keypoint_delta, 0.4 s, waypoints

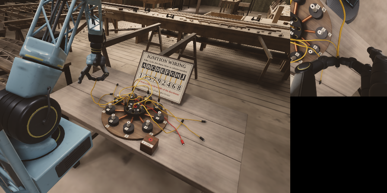R -282 551 963, -7 98 -16, -99 -8 -8, 5, tips 0 -17 156, 30 95 176, 0 12 159, -30 99 175. Base. Camera 1621, 3 56 83, 100 -6 0

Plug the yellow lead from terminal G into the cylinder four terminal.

R562412488460484449473485468t500514492i500501499m500475483r500500500 B500500500
